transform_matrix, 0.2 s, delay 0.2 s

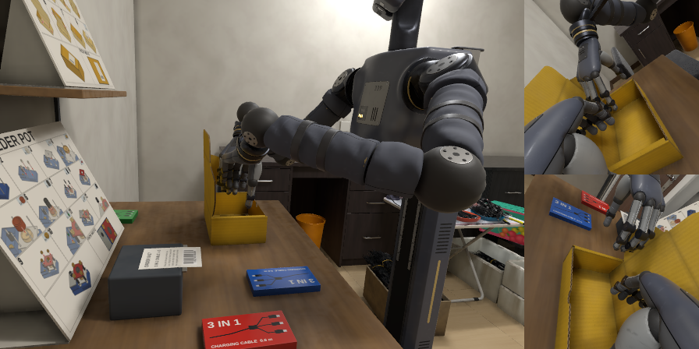R 466 -58 889, 0 0 -100, 48 88 0, 90, tips 15 -6 124, 21 99 125, 4 99 125, -12 99 121, -27 96 106. L 481 104 915, 3 -23 -97, -7 97 -23, 70, tips 15 -4 125, 21 -89 125, 4 -89 125, -13 -90 121, -27 -90 109. Base. Camera 621 859 1133, -23 -95 -22, -97 22 5
right matrix: -0.875 0.484 0.000 0.466 0.484 0.875 0.003 -0.058 0.001 0.002 -1.000 0.889; gripper: 0.090; thumb: 0.015 -0.006 0.124; index: 0.021 0.099 0.125; middle: 0.004 0.099 0.125; ring: -0.012 0.099 0.121; little: -0.027 0.096 0.106
left matrix: -0.997 -0.075 0.025 0.481 -0.079 0.970 -0.230 0.104 -0.007 -0.232 -0.973 0.915; gripper: 0.070; thumb: 0.015 -0.004 0.125; index: 0.021 -0.089 0.125; middle: 0.004 -0.089 0.125; ring: -0.013 -0.090 0.121; little: -0.027 -0.090 0.109
base: 0.000 0.000 0.000

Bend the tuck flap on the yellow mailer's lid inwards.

right matrix: -0.876 0.482 0.001 0.470 0.482 0.876 0.000 -0.037 -0.001 0.001 -1.000 0.874; ring: -0.012 0.100 0.121; little: -0.028 0.099 0.105
left matrix: -0.990 -0.126 0.070 0.485 -0.144 0.864 -0.482 0.129 0.001 -0.487 -0.873 0.958; gripper: 0.069; thumb: 0.015 -0.005 0.125; ring: -0.012 -0.090 0.121; little: -0.028 -0.091 0.108
